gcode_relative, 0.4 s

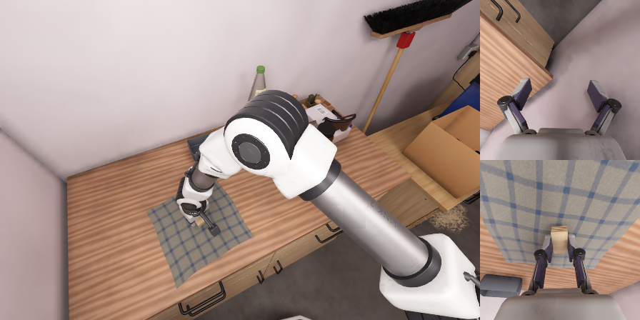R 595 -354 42, 13 -6 -99, 43 90 0, 25. L 661 97 147, 0 0 -100, 0 100 0, 96. Camera 370 -128 744, 19 -57 -80, -95 -33 1

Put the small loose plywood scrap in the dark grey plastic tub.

T1 G91 G1 X18.4 Y-59.0 Z43.4 A-1.7 B-2.8 C-3.9 S12.7
T2 G91 G1 X-0.6 Y0.5 Z0.3
